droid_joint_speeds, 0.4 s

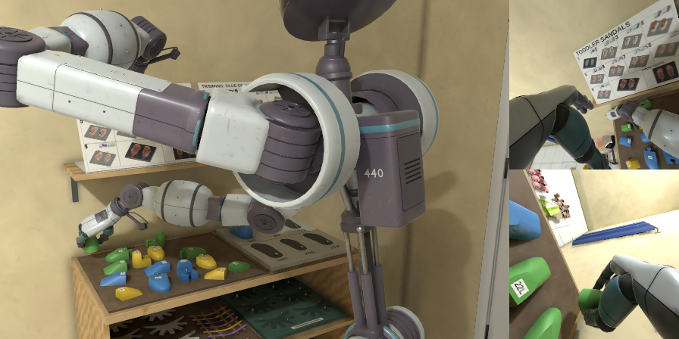R joints 57 5 -37 56 37 -42 -66, 948 31 81, 65 -17 -74, 26 97 0, 23, tips 22 28 153, 23 86 154, 9 55 79. L joints 118 41 -89 113 73 -86 73, 649 67 519, 0 0 -100, -100 0 0, 119, tips 22 14 152, 30 -130 154, 6 -130 154. Torso joints 558. Camera -486 877 688, 63 -75 -22, -77 -64 0

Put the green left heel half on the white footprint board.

[-0.33, 0.28, -0.01, 0.86, -0.24, -0.34, 0.42, 0.94, 0.000, 0.000, 0.000, 0.000, 0.000, 0.000, 0.000, 0.000, 0.000, -0.01, -0.01, -0.01, -0.01, 0.00, 0.00, 0.00, 0.00, 0.000, 0.000, 0.000, 0.000, 0.000, 0.000, 0.000, 0.000, 0.000, 0.001]
